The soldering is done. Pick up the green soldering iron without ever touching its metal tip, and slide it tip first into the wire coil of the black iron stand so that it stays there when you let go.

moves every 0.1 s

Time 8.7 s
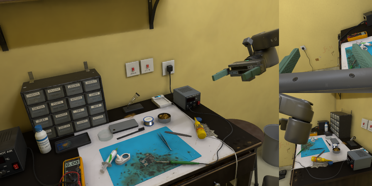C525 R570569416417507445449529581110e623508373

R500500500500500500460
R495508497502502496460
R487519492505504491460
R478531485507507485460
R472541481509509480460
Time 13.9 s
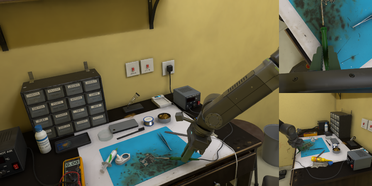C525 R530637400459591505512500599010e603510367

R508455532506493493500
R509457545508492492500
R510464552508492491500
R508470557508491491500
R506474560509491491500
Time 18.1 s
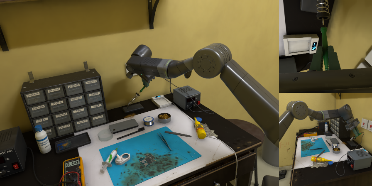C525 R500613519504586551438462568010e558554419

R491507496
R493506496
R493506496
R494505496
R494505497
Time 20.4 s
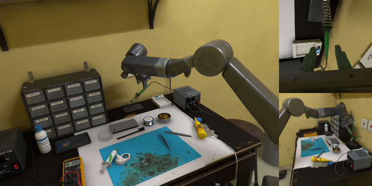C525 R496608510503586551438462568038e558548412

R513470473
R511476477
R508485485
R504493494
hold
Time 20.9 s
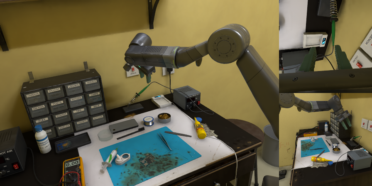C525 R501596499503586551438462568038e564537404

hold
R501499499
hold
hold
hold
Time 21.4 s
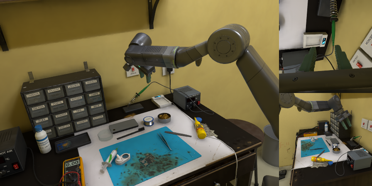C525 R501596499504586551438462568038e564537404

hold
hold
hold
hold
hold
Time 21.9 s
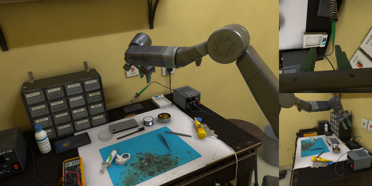C525 R501596499504586551438462568038e564537404

done
